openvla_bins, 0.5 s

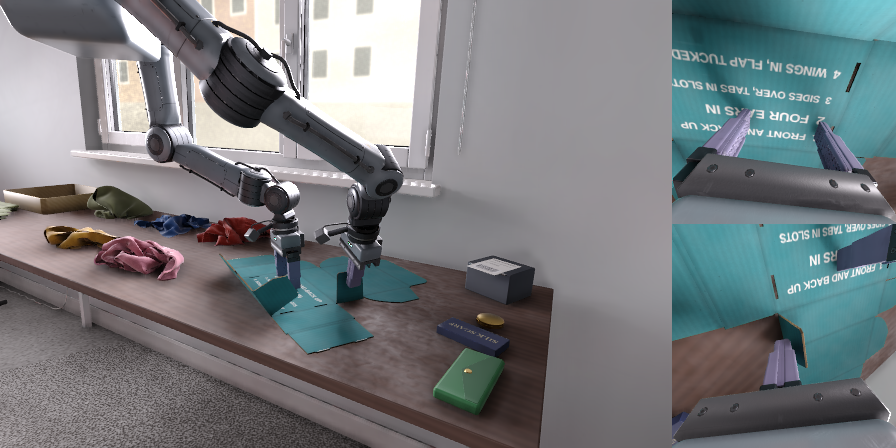R 40 127 898, -11 83 55, -44 -53 72, 0. L -123 137 1022, 4 96 26, -43 -22 88, 90. Base. Camera 387, 4 -97 -23

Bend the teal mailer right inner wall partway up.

133 148 51 90 116 112 0 128 128 128 128 128 128 244 128 128 128
